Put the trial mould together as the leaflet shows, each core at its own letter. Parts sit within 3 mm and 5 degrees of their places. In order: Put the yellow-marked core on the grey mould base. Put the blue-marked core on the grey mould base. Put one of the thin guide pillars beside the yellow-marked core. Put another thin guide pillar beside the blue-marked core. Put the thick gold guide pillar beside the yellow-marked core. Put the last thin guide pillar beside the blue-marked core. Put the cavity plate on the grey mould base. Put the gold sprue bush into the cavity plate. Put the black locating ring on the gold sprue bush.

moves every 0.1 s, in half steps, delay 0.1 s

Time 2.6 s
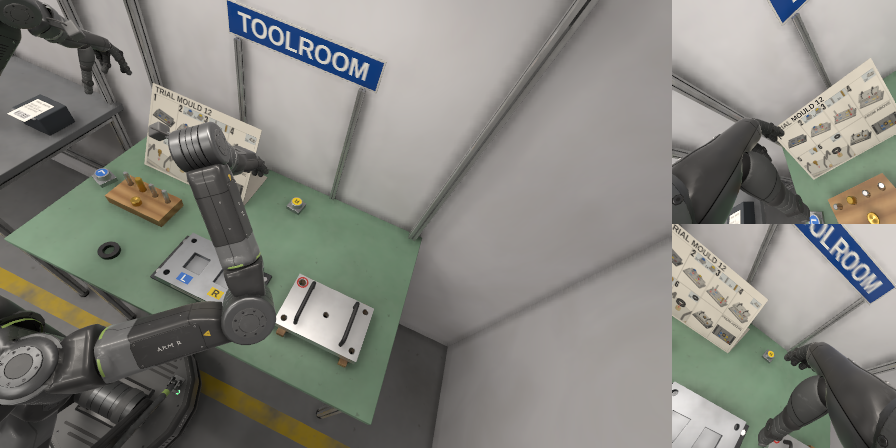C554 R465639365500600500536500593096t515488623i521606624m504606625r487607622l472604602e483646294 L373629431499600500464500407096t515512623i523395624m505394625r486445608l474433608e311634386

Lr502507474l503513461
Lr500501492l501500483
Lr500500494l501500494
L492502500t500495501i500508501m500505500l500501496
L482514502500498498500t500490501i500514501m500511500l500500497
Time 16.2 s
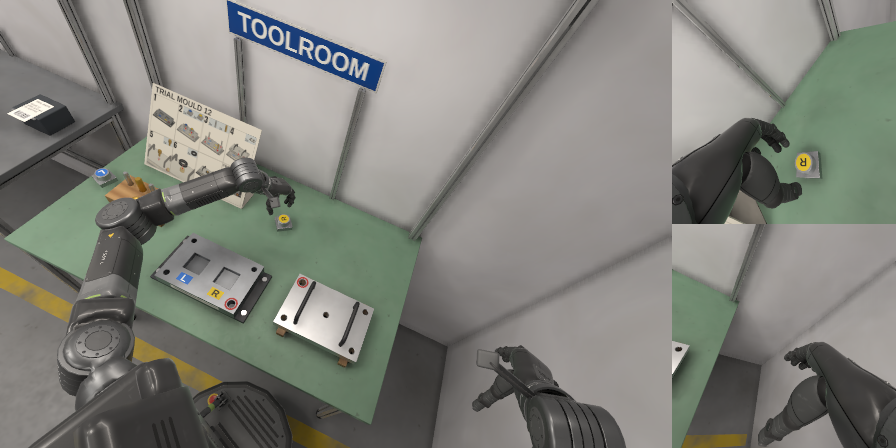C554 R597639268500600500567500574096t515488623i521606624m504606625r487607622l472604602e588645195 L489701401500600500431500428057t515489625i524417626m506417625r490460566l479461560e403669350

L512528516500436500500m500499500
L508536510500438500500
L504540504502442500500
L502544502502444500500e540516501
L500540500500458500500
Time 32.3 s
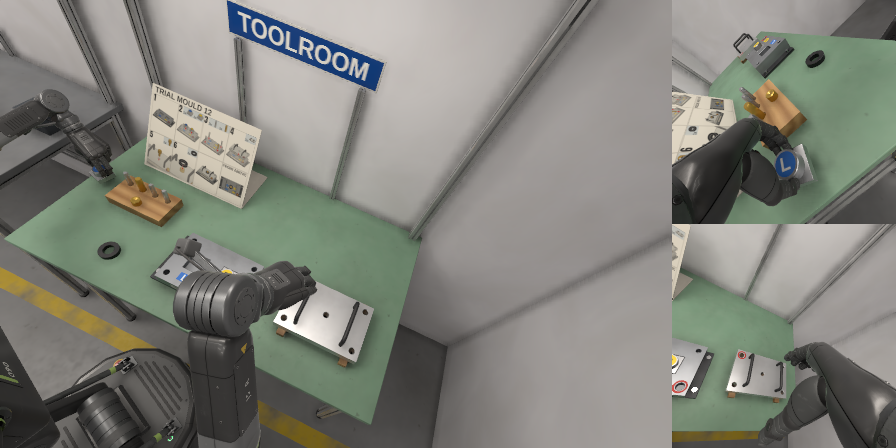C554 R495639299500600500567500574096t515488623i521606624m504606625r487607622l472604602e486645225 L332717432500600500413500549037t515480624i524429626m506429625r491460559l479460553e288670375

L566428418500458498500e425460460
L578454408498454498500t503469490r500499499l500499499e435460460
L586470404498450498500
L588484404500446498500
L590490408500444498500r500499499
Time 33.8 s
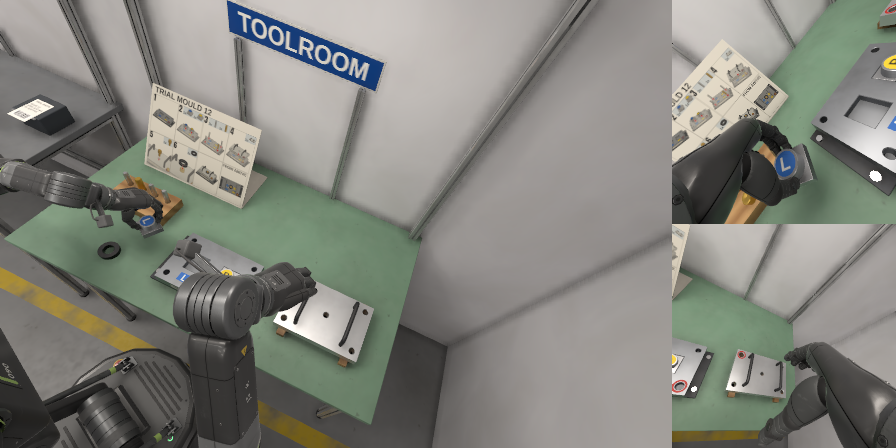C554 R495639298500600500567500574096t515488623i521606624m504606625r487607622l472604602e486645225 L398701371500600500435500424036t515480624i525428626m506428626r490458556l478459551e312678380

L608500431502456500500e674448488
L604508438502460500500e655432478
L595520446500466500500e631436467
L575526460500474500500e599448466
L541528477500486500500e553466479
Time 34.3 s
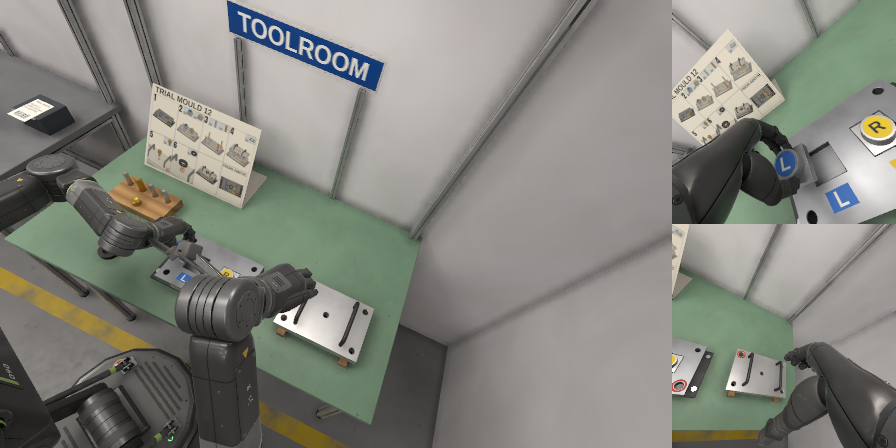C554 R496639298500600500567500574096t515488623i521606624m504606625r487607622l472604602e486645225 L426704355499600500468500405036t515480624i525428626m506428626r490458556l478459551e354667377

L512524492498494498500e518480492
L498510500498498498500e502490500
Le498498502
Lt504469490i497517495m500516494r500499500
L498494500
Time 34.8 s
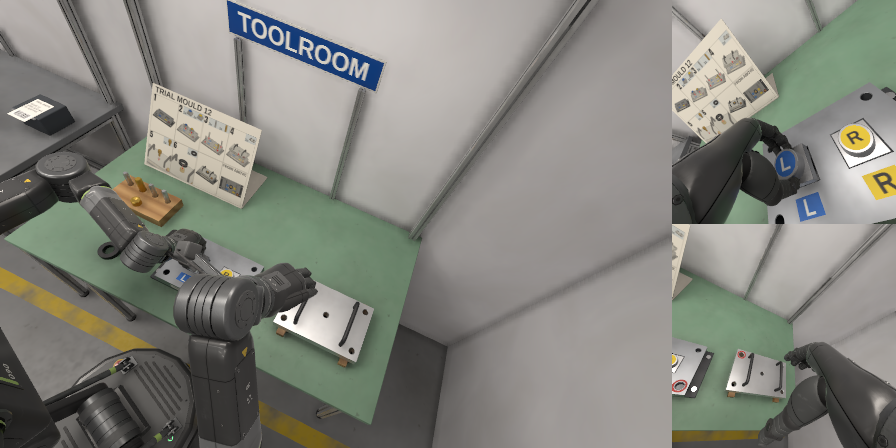C554 R495639298500600500567500574096t515488623i521606624m504606625r487607622l472604602e486645225 L431710352500600500474500403036t515480624i525428626m506428626r490458556l478459551e361663374

hold
hold
L494494500
L492494502
hold
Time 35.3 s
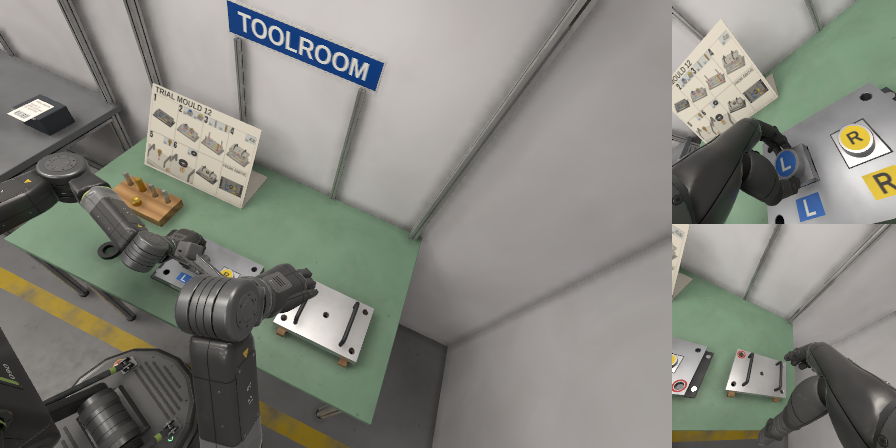C554 R496639298500600500567500574096t515488623i521606624m504606625r487607622l472604602e486645225 L432710352500600500474500403036t516480624i524428626m506429626r490457556l478459551e361663374

hold
hold
L500498500e502492500
L500502502e504484500
L500504502e504484500
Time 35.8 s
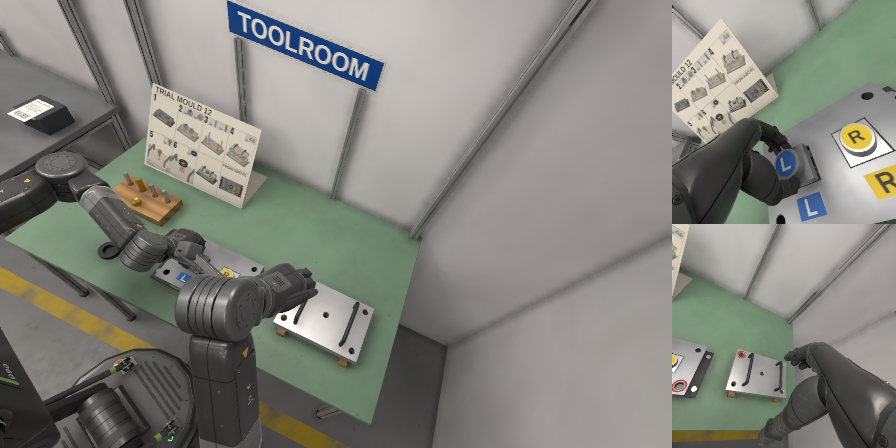C554 R495639298500600500567500574096t515488623i521606624m504606625r487607622l472604602e486645225 L431710352500600500474500403036t516480624i524428626m506429625r490457556l478459551e360663374

L498506500500500500500e502488500
L496508500e502494498
L496510500e502502498
L496516500e502510498
L498520498e502512498
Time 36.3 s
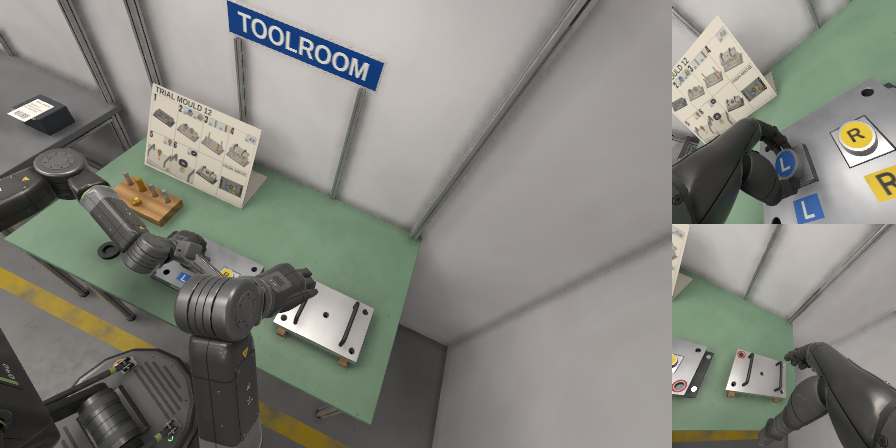C554 R495639298500600500567500574096t515488623i521606624m504606625r487607622l472604602e486645225 L431713353499600500474500403036t516480624i524428625m506429626r490457556l478459551e361661375

L500514500e502508498
L498500500e502502498
hold
hold
hold
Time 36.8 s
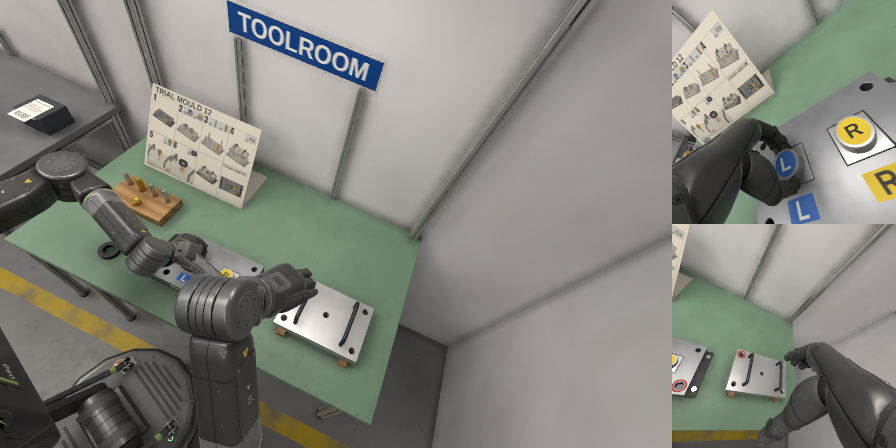C554 R495639298500600500567500574096t515488623i521606624m504606625r487607622l472604602e486645225 L431717353499600500474500403036t516480624i524428625m506429625r490457556l478459551e361662374

L496500500t501484497i499508499m500508498
L498502500t501500500i500500501m500501500
L498500500t500501500i500499500m500499500
L498496500t500499500m500500499
L498482498t500499500m500499500
L496464502t500501500i500499500m500499500
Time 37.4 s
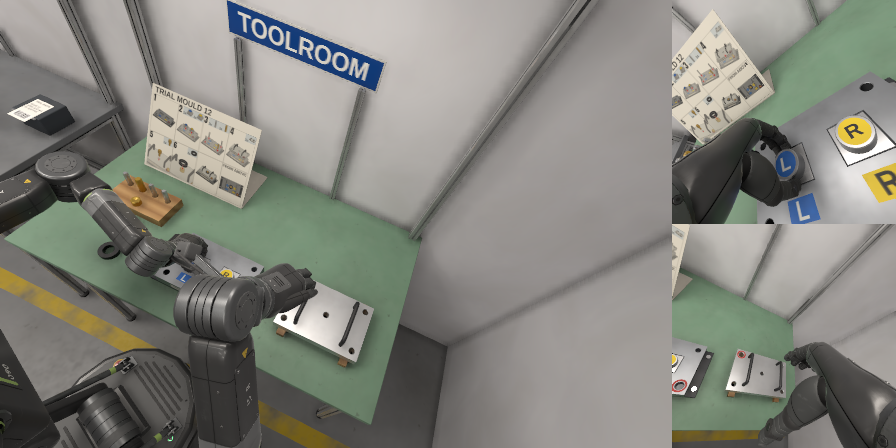C554 R495639298500600500567500574096t515488623i521606624m504606625r487607622l472604602e486645225 L431717353499600500474500403041t516482625i524426626m506427625r490457556l478459551e361663374

L486438514500508500500t500506500i500493500m500493500r500501502l500501501
L473420533500516500500t499510500i500489500m500489500r500500504l501503503e451450527
L454424563500524500500t499507500i500492500m500491500r500501503l500502505e415450538
L438442587500530500500t499497500i500503500m500502500r500503504e383466541
L428464602500536500500r500503504l500500502e355484539
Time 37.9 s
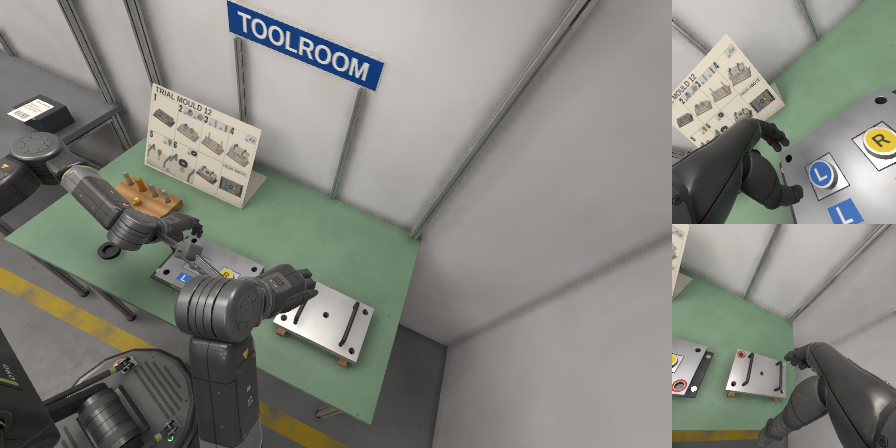C554 R496639297500600500567500574096t515488623i521606624m504606625r487607622l472604602e486645225 L427702360499600500465500406058t515490625i524417626m506417626r490458559l479461554e351654379

L425478606500540500500t500494500l501500502e347496526
L423492608500542500500r500500502e348504512
L425498606500542500500r500500502l501500502e360508499
L425500606500538498500l500500502e378508487
L425500604500536498500r500500502
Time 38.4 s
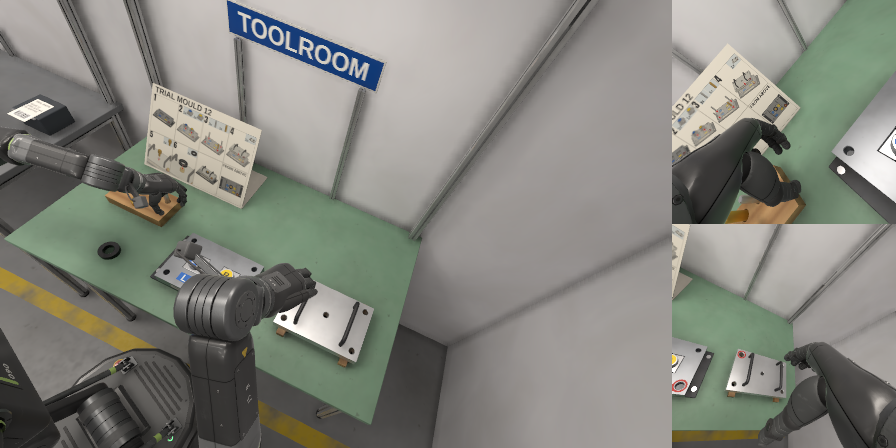C554 R495639298500600500567500574096t515488623i521606624m504606625r487607622l472604602e486646225 L406698389499600500432500427046t515484625i524423626m506422626r490461564l479461558e314653384

L430508598500530500500r500499501l500500501
L438516587500524500500l500500501
L461522557500514498500
L481524526502506500500
L494516506502502500500
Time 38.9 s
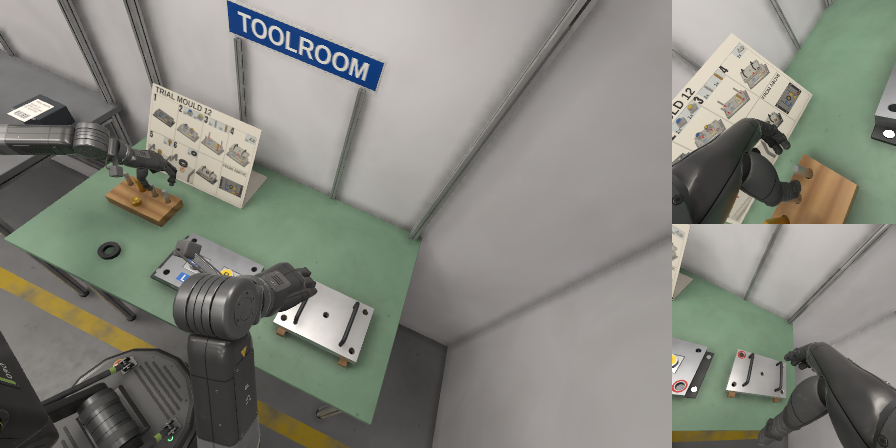C554 R495639298500600500567500574096t515488623i521606624m504606625r487607622l472604602e486645224 L392702410500600499419500442046t515484625i524423626m506422626r490460566l479461559e295655380

hold
L498498498500500500500
L500498498
L500498498
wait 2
L500498496
hold
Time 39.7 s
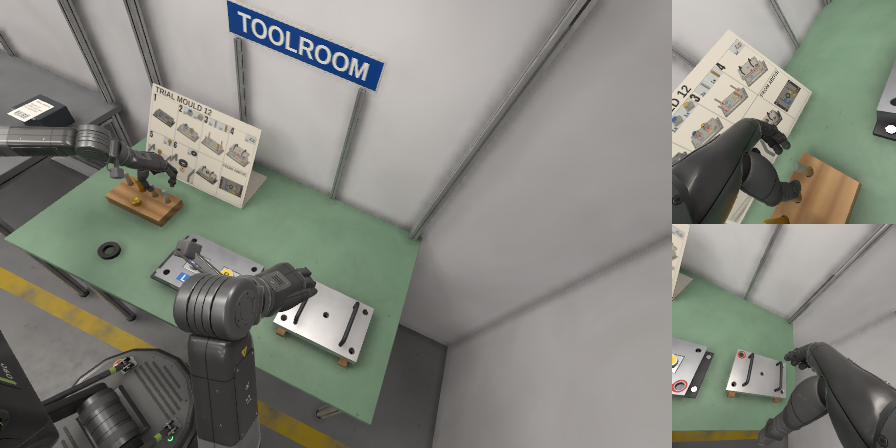C554 R495639298500600500567500574096t515488623i521606624m504606625r487607622l472604602e486645224 L392703411500600500418500442046t515484625i524423626m506422626r490460566l479461559e295656380

L500498496
hold
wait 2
L498502498t500495500i500506500m500506500
L498510498
L496522498t500495500i500507500m500506500
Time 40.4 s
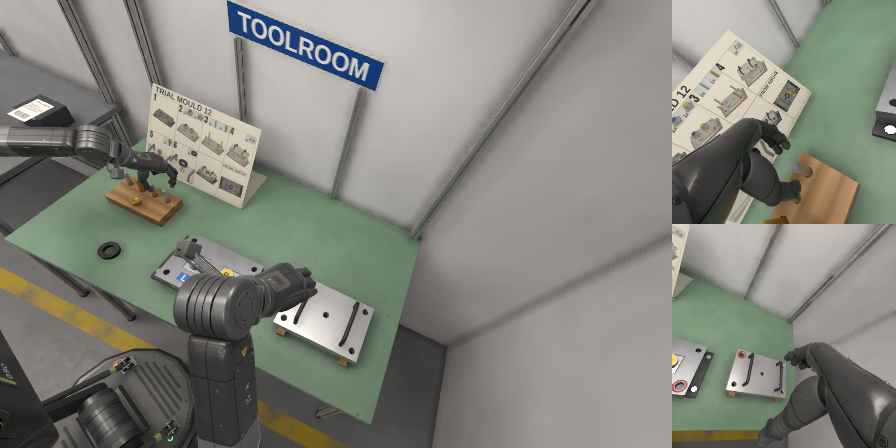C554 R495639298500600500567500574096t515488623i521606624m504606625r487607622l472604602e486645224 L392704410500600500418500442044t515483625i524424626m506424626r490460566l479461559e295656380

L496532500t500495500m500504500
L498538500t500496499i499503499m500503499
L498538498t500498500i500504500m500503500
L498528498t500495500i500506500m500505500
L498518498m500505500
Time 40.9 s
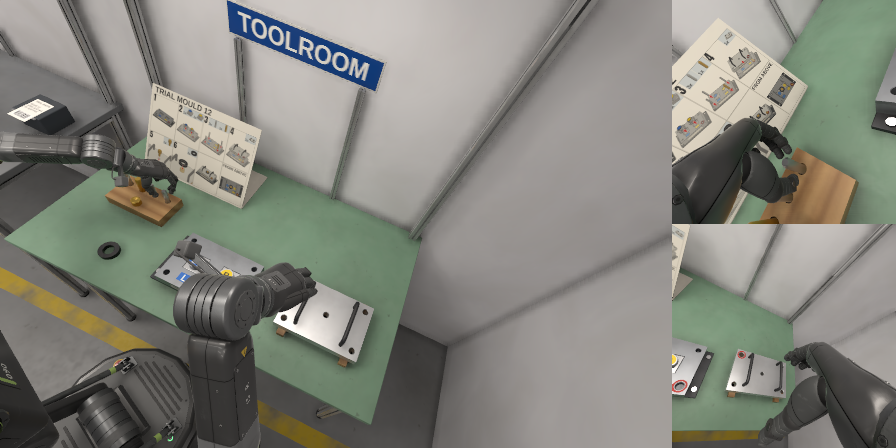C554 R495639298500600500567500574096t515488623i521606624m504606625r487607622l472604602e486645224 L392711410500600500418500442029t516476624i524432625m506431625r490460566l479461559e295659380

Lt499495500i500506500m500505500
Lt499495500i500506500m500505500
Lt500495500i500506500m500505500
Lt500495500i500507500m500505500
Lt500495500i500506500m500505500
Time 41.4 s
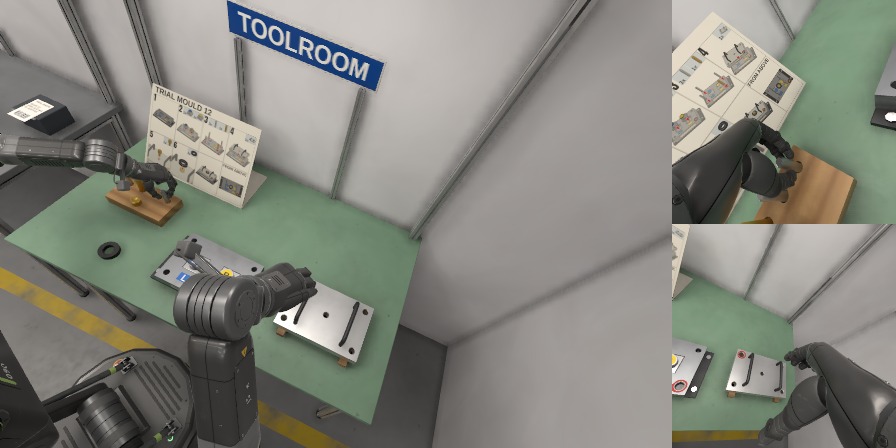C554 R495639298500600500567500574096t515488623i521606624m504606625r487607622l472604602e486645224 L392715410500600500418500442013t515468625i524442626m506439625r490460566l479461559e295660380

Lt500498499i499502499m500501499
Lt501494498i499503498m500502498r500500499l500500499
Lt501490497i499504498m500504498r500500497l501500497
hold
Li499505498r500500497l501499497
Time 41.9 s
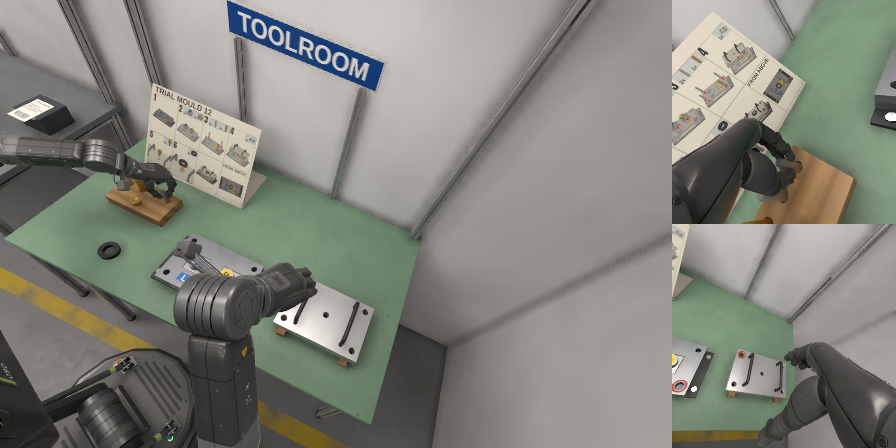C554 R495639298500600500567500574096t515488623i521606624m504606625r487607622l472604602e486645224 L392715410500600500418500442009t515467624i524444626m506441625r490460565l478461559e295660380

Lr500500497l501499497
L500490498m499505498
L500474498r500500497l500500498
L508450492e506480504
L522426481r499499497l500500498e520472508
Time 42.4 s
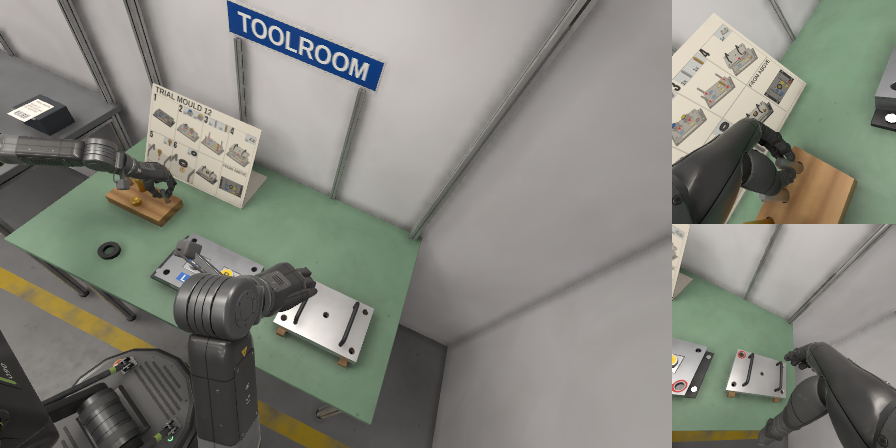C554 R495639298500600500567500574096t515488623i521606624m504606625r487607622l472604602e486645224 L392713410500600500418500442008t515466624i524445625m506441625r491460560l479460554e295659380

L551422461500502500500
L579440440500504500500
L600466424r500499499l500499499
L608480419502504500500e604488516
L608490421e612490509
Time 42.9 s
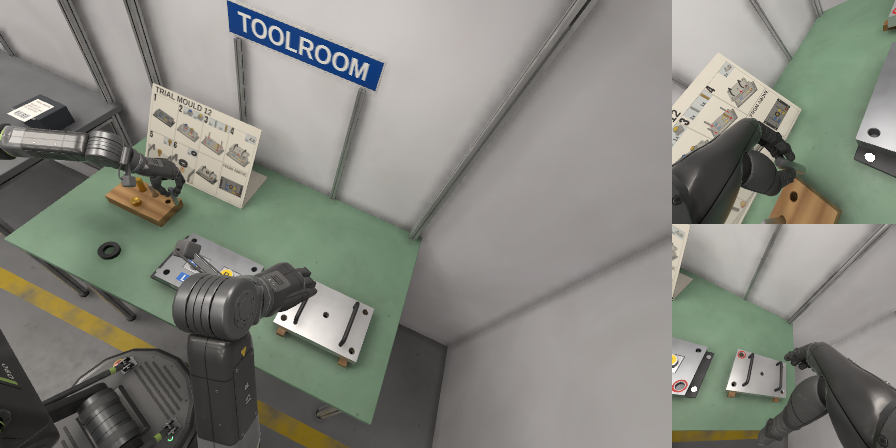C554 R495639298500600500567500574096t515488623i521606624m504606625r487607622l472604602e486645225 L407698399500600500417500444008t515466624i524445625m506442625r490459557l479460552e308654383

L608494421500504500500r500499499l500499499e616492501
L606496419500504500500e618496493
L606498419500504500500e618498485
L606496421500504498500e615498477
L608496421500504498500e615496467
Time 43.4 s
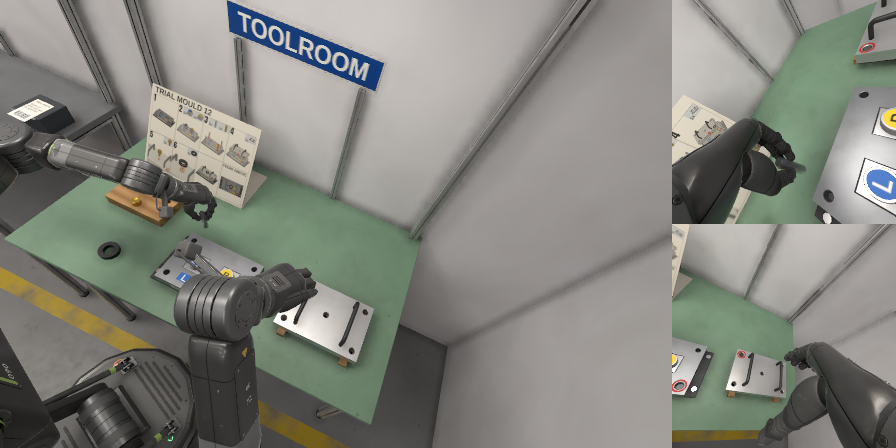C554 R495639298500600500567500574096t515488623i521606624m504606625r487607622l472604602e486645225 L435698379499600500415499447008t515466624i524445625m506442625r490458556l478458551e337653383

L606500421e615498457
L604500422502504498500e613498447
L602504422e608502439
L596510428e598506434
L571518446500502498500
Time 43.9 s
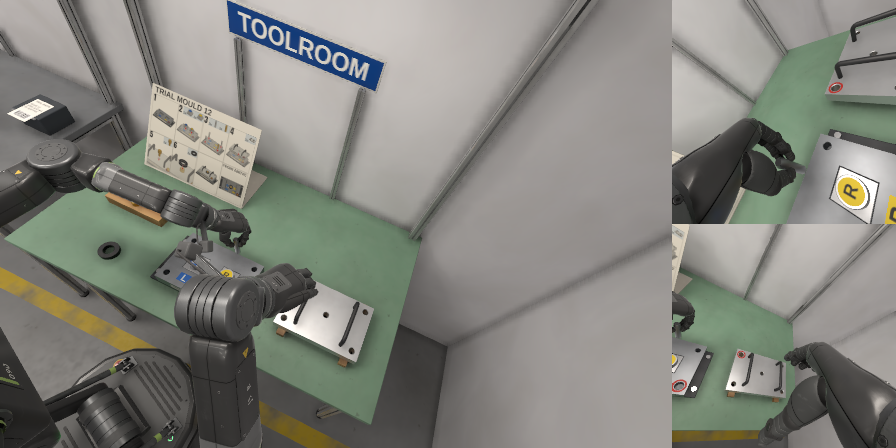C554 R496639298500600500567500574096t515488623i521606624m504606625r487607622l472604602e486645225 L461698361500600500414500449008t515466624i524445625m506442625r490458556l478458551e367652371

L539526471
L512522492
hold
L496500500
hold
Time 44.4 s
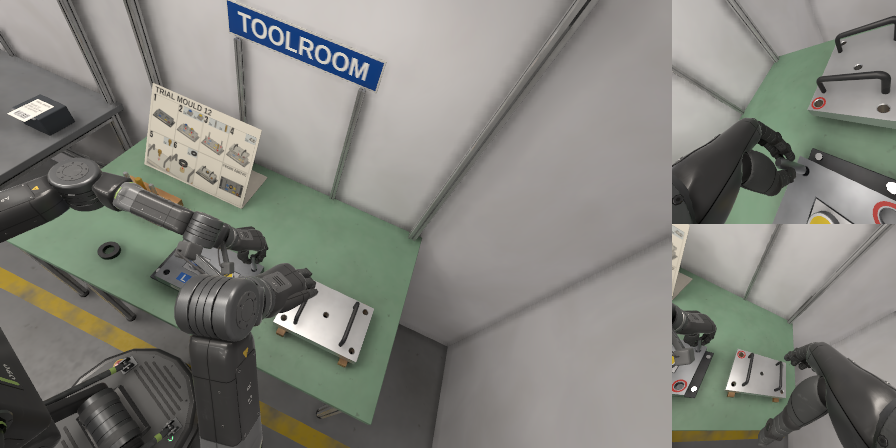C554 R495639298500600500567500574096t515488623i521606624m504606625r487607622l472604602e486645225 L474703352500600500413500450008t515466624i524445625m506442625r490458556l478458551e377655364

hold
hold
hold
L496496502
L494496502
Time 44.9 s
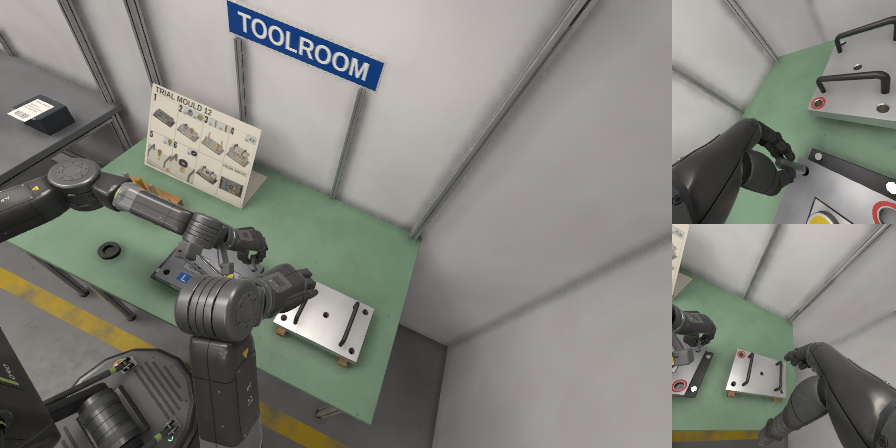C554 R496639298500600500567500574096t515488623i521606624m504606625r487607622l472604602e486645225 L474703351500600500413500450008t515466624i524445625m506442625r490458556l478458551e377655364

hold
hold
hold
L500502502502500504500
L502506500502500508500
L502510498502500506500
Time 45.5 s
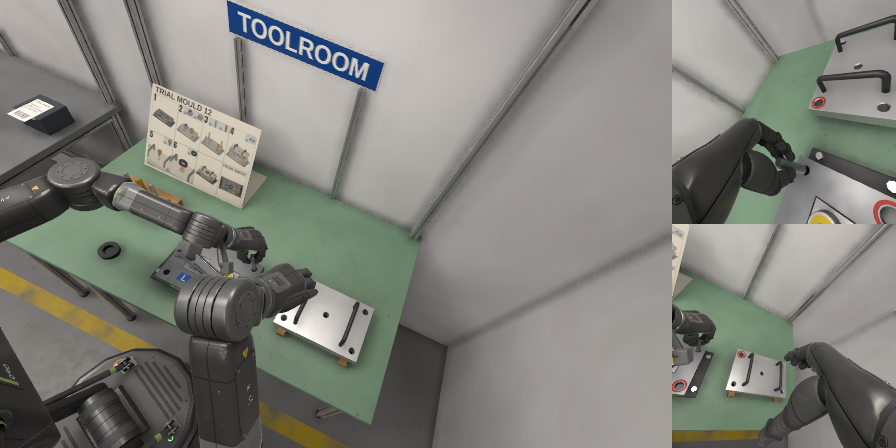C554 R495639298500600500567500574096t515488623i521606624m504606625r487607622l472604602e486645225 L474703352500600500413500450008t515466624i524445625m506442625r490458556l478458551e377655364

L500510498
L498512500
L496514502
L496516500
L496518500
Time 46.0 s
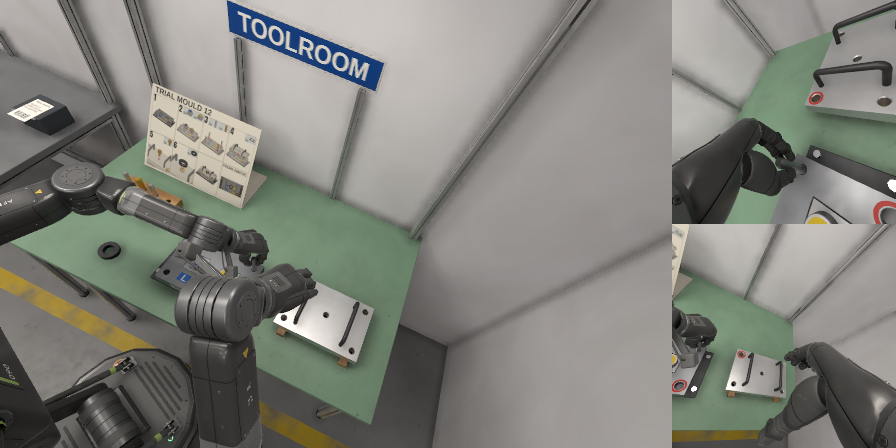C554 R495639298500600500567500574096t515488623i521606624m504606625r487607622l472604602e486645225 L475707352496600501413498450008t515466624i524445625m506442625r490458556l478458551e378656362

L498518500
L498516500
L498512500
L496510500
hold
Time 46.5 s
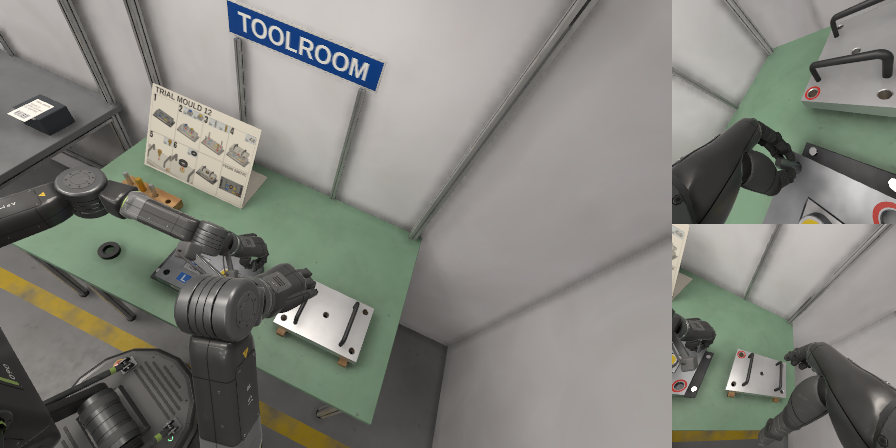C554 R495639298500600500567500574096t515488623i521606624m504606625r487607622l472604602e486645225 L475712352496600501413498450008t515466624i524445625m506442625r490458556l478458551e378659362

L496500500
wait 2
Lt500496499i499502500m500503499
L498492500t501500500i500500501m500501500
L498480500t500501500i500499500m500499500
L496464502t500502500i500499499m500498500e500476502
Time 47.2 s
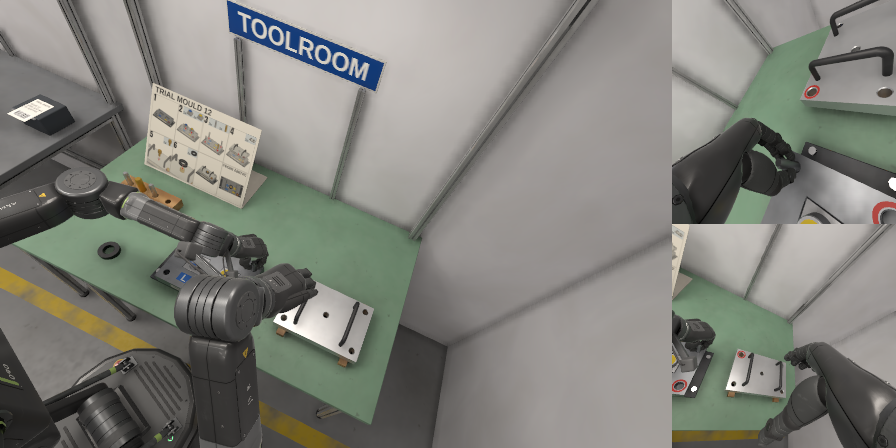C554 R495639298500600500567500574096t515488623i521606624m504606625r487607622l472604602e486645225 L475713352496600502413498450010t516467625i524444626m506441626r490458556l478458551e378660362

L480440510t500502500i500498499m500497500
L459426525t500499500i500501500m500501500
L429438548t500504500i500496500m500496500
L402462564t500508500i500489500m500492500r500502503l500501501e408482564
L390480573498500498500t500507500r500502506l501502505e392492565
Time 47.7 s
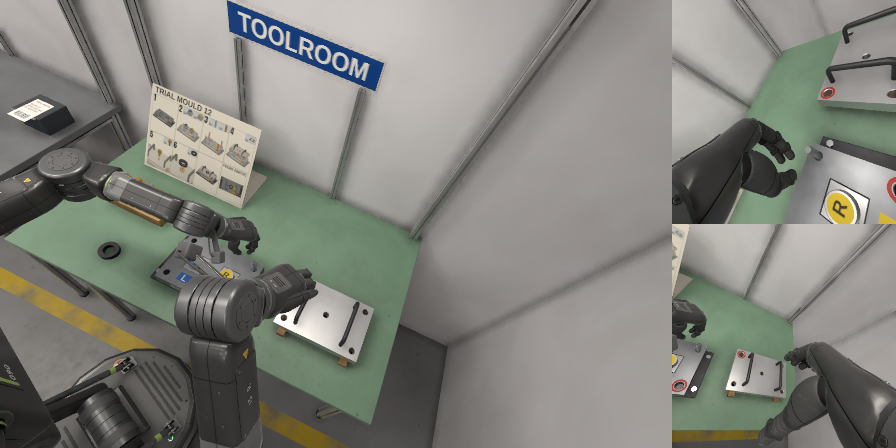C554 R495639297500600500567500574096t515488623i521606624m504606625r487607622l472604602e486645225 L465699359497600502413498450016t515470625i524441625m506438626r490458556l478458551e371653368

L386490575i499493500r500501505l500502504e387498557
L388498573r500500503l500501503e383504547
L388500573r500500502l500500505e383504537
L388500573500500500500r500500502l501500504e383506527
L388498573r500500502l501500503e378506519
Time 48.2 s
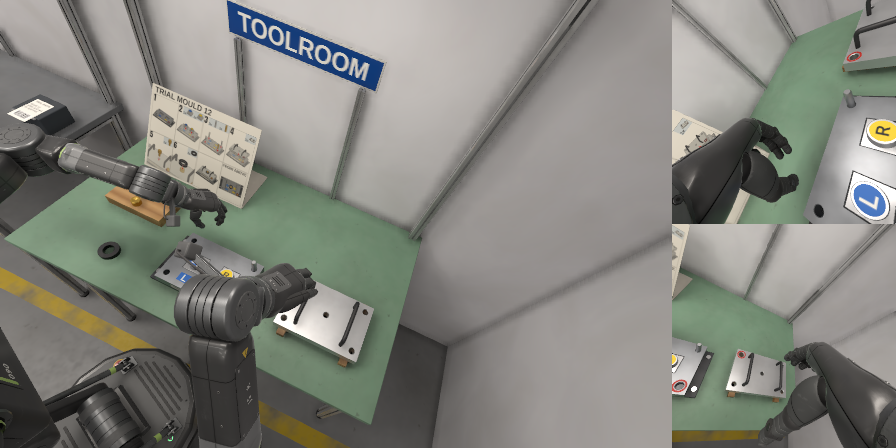C554 R495639298500600500567500574096t515488623i521606624m504606625r487607622l472604602e486645225 L439697376498600501413499450029t515476625i524431625m506431626r490460562l478461556e341652382

L388498575498500498500r500500502e380506509
L386500577r500500502e382506499
L388498575r500500502e386504491
L388498573e394504485
L388502573e400506480
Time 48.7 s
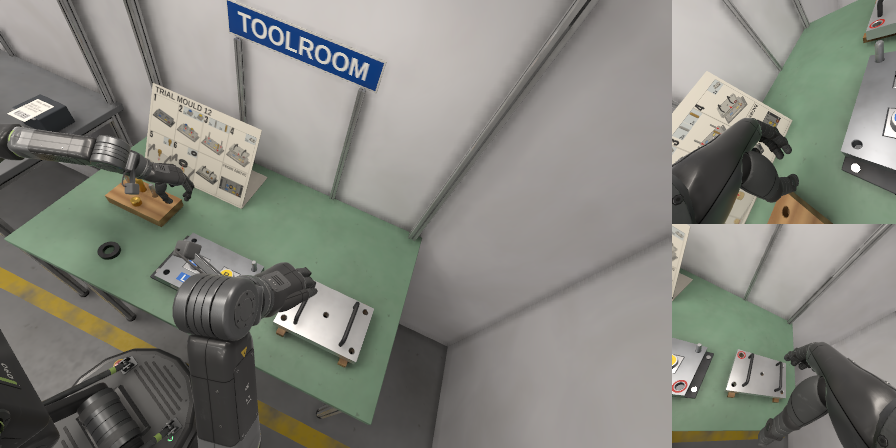C554 R495639298500600500567500574096t515488623i521606624m504606625r487607622l472604602e486645225 L408698397500600501413500450029t515476625i524431625m506431626r490460566l479461559e311653384

L390500573e409504474
L398508568500500498500e421504472
L409516560
L439522539
L472524517
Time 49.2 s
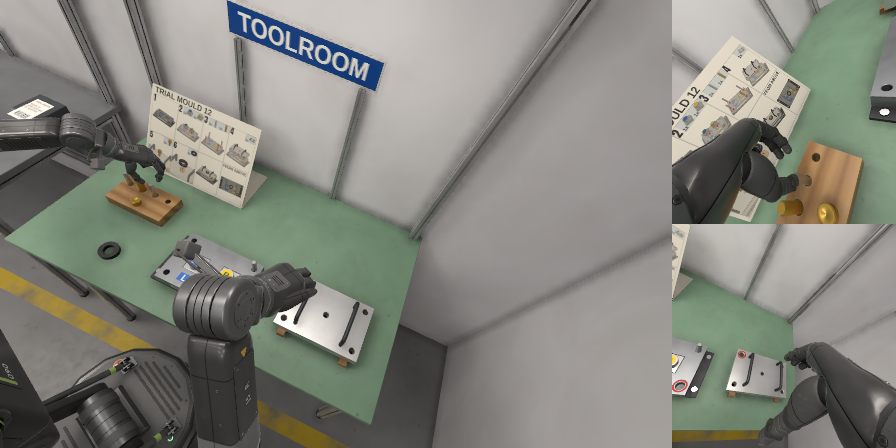C554 R495639298500600500567500574096t515488623i521606624m504606625r487607622l472604602e486646225 L382700414501600501413501450029t515476625i524431625m506431626r490460566l479461559e288655377

L492516504
L498506500
hold
hold
hold
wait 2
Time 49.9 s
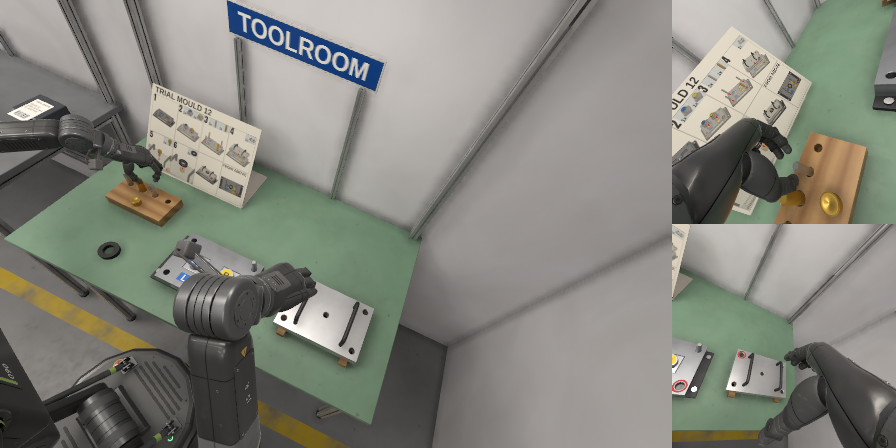C554 R495639298500600500567500574096t515488623i521606624m504606625r487607622l472604602e486645225 L380703415500600501413501450029t515476625i524431625m506431626r490460566l479461559e285656376

L502496496
hold
L502496496
hold
L500498498
hold
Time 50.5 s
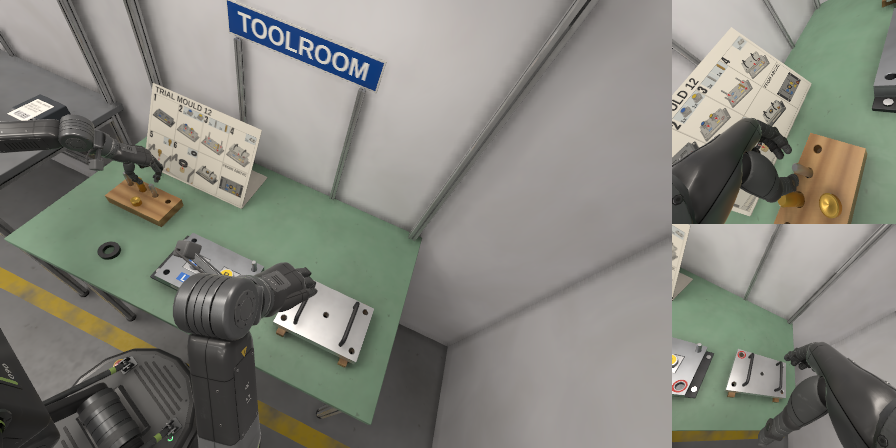C554 R495639298500600500567500574096t515488623i521606624m504606625r487607622l472604602e486645225 L381703415500600501413501450029t515476625i524431625m506431626r490460566l479461559e286656376

L498502498
L498506498
L496516498498500500500
L496528498
L496538498
L498540500
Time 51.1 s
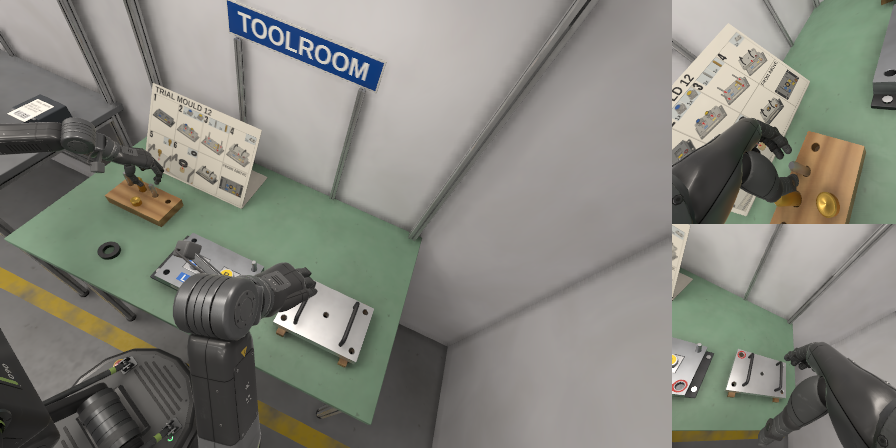C554 R495639298500600500567500574096t515488623i521606624m504606625r487607622l472604602e486645225 L380707415500600500413500450029t515476625i524431625m506431626r490460566l479461559e286657376

L500534498t500494500i500505500m500506500
L500524498
L498512498t500494500i500505500m500506499
Lt500495500i500505500m500506499
Lt500495500i500505500m500506500
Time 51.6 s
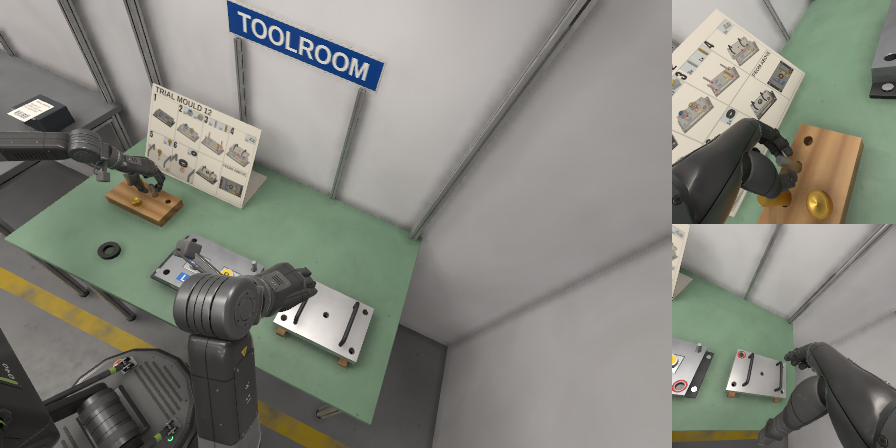C554 R495639298500600500567500574096t515488623i521606624m504606625r487607622l472604602e486645225 L380715415500600500413500450019t515470625i524436625m506437626r490460566l479461559e286659376

Lt500495500i500506500
Lt500494500i500506500m500505500
Lt500497499i500501499m500502499
Lt500493497i499502498m500503498r500500499l500500499
Lt501489496i499503498m500504497r500500497l500500497
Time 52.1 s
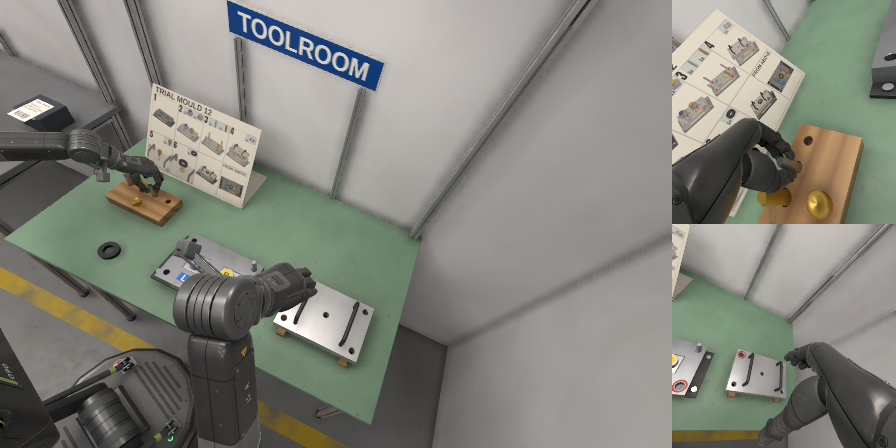C554 R495639298500600500567500574096t515488623i521606624m504606625r487607622l472604602e486645225 L380715415500600500413500450009t515466626i524442626m506442626r490460566l479461559e286659376

Lt501490497i499504499
Li499505499r500500497l501500497
L500496498r500500497l501499498
L500494498l501499498
L500484498r500500497l500500498
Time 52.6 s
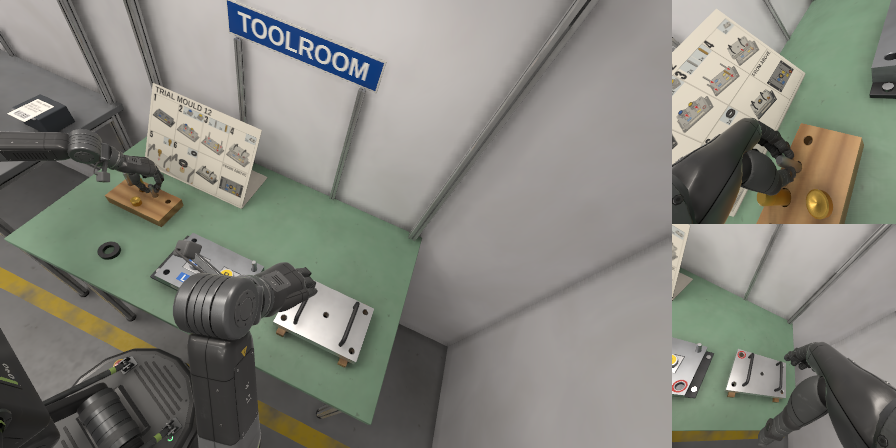C554 R495639298500600500567500574096t515488623i521606624m504606625r487607622l472604602e486645225 L380715415500600500413500450008t516465624i524441626m506442625r490460562l479460555e286659376

L502468496
L508442490r500500497l500500498
L521424476
L545430453e528478513
L566450432500500502500r499499499l500499499e544480519
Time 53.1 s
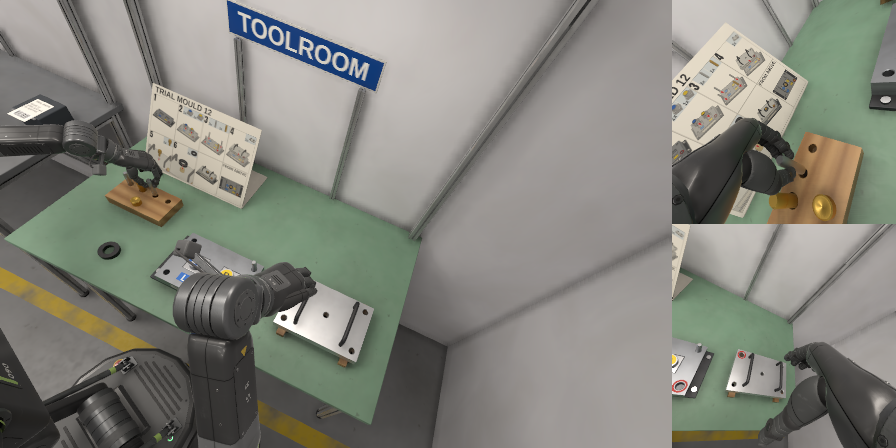C554 R495639298500600500567500574096t515488623i521606624m504606625r487607622l472604602e486645225 L382705413501600500413500450008t516465624i524441626m506442625r491460558l479460553e286657376

L580470420e559486523
L582484416
L582490416r500499499l500499499
L582494416
L582500416
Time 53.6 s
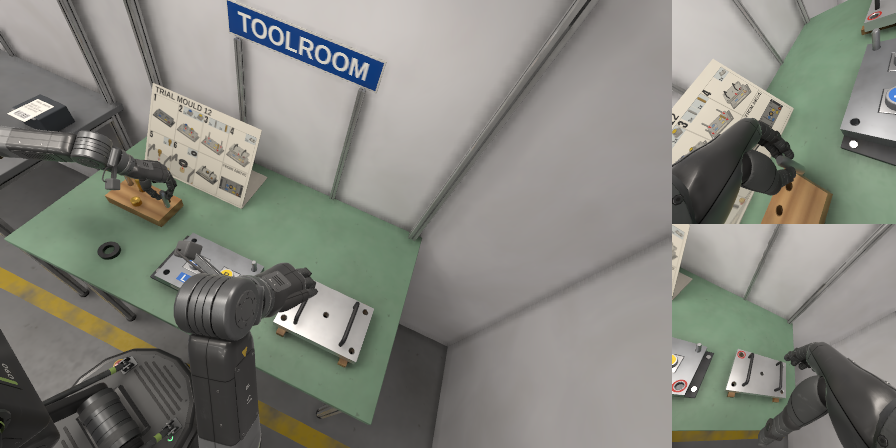C554 R495639298500600500567500574096t515488623i521606624m504606625r487607622l472604602e486645225 L402698394499600500413499450008t516465624i524441626m506442625r490459557l478459551e302654382

L580504418r500498499e590496512
L574508422e590496506
L566512432e584502500
L541520455e556508497
L516524480
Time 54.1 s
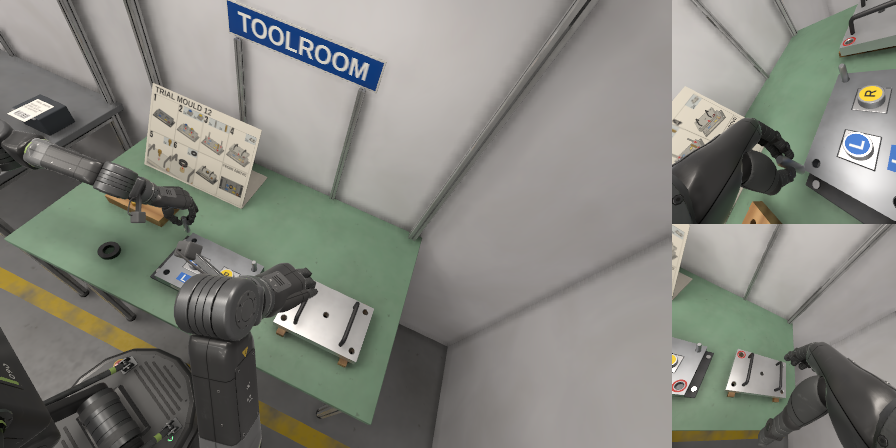C554 R495639298500600500567500574096t515488623i521606624m504606625r487607622l472604602e486645225 L422700374499600500413499450008t516465624i524441626m506442625r490457556l478458551e324654384

L500518496
hold
hold
hold
hold
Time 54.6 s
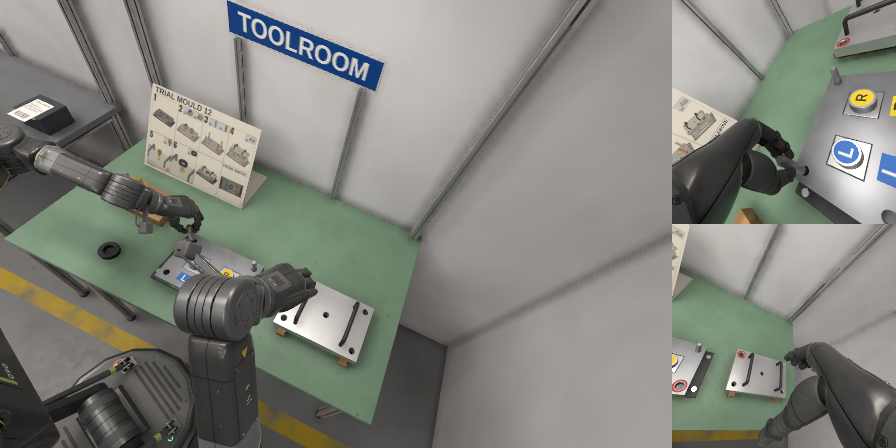C554 R495639298500600500567500574096t515488623i521606624m504606625r487607622l472604602e486645225 L424703372500600500413499450008t516465624i524441626m506442625r490457556l478458551e327655384

hold
hold
L496498502
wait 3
L496502500498500496500
L496506500496500494500
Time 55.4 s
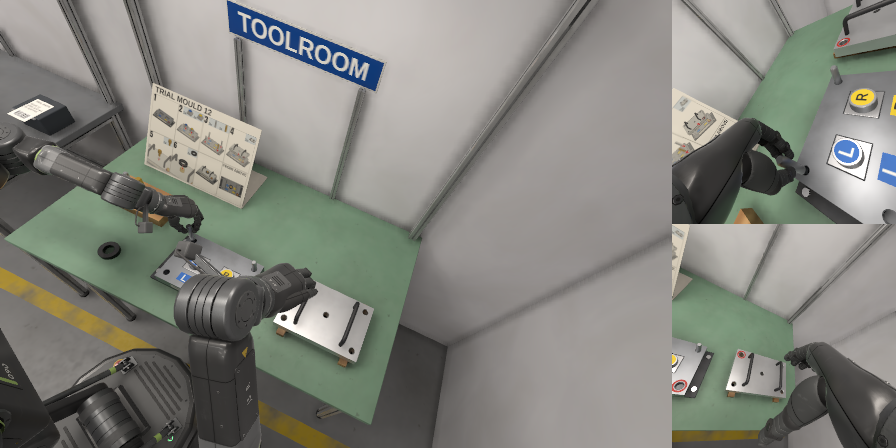C554 R495639298500600500567500574096t515488623i521606624m504606625r487607622l472604602e486645225 L424704372500600500413500450008t516465624i524441626m506442625r490457556l478458551e327656384

L496510502
L498510500
L498512500
L498514498
L498518498
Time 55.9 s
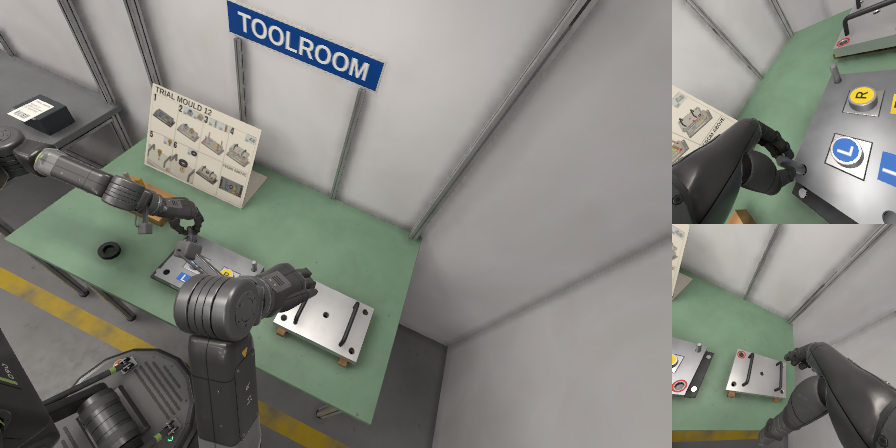C554 R495639298500600500567500574096t515488623i521606624m504606625r487607622l472604602e486645225 L424707372502600498413501450008t516465624i524441626m506442625r490457556l478458551e325658384

L498518500
L498518500
L498516500
L498514498
L498510498
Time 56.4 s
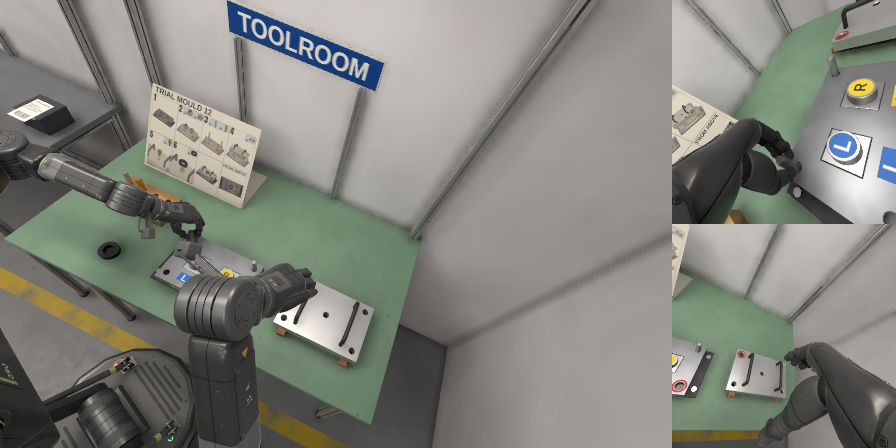C554 R495639298500600500567500574096t515488623i521606624m504606625r487607622l472604602e486645225 L424712372502600498413501450008t516465624i524441626m506442625r490457556l478458551e325661384

L498506498
L498500500
hold
hold
Lt500496499i500503499m500502499
L498492500t500499500i500501500m500501500
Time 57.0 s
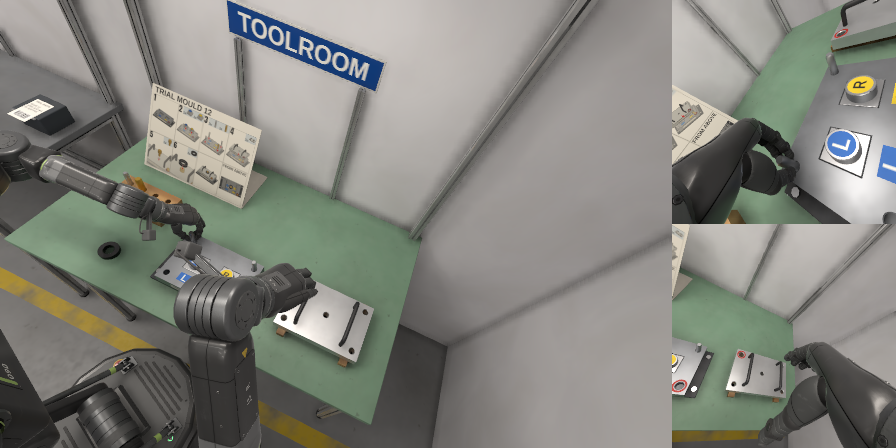C554 R495639298500600500567500574096t515488623i521606624m504606625r487607622l472604602e486645225 L424714372502600498413501450008t516465624i524441626m506442625r490457556l478458551e325661384

L498480500t500501500i500499500m500499500
L494462502t500501500i500498500m500498500
L482440514t500502500i500497500m500497500
L463426529t500499500i500501500m500501500e458460503
L435438554t500504500i499496500m500496500r500501501l500500501e430466498
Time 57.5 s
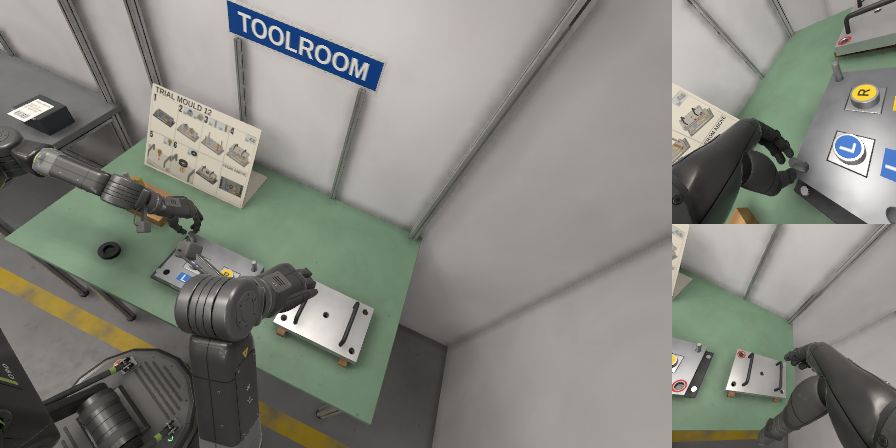C554 R495639298500600500567500574096t515488623i521606624m504606625r487607622l472604602e486645225 L422705374502600498413501450013t515467625i524438626m506439625r490457556l478458551e324658384

L412460574t500510500i499491500m500490500r500502504l500502504e406482492
L398480586500500502500i500490500m500489500l500501503e394496485
L398492586502500502500r500502506l501502505e400498480
L398496588r500500504l500500503e405502474
L400496588r500500504l500500503e413502470
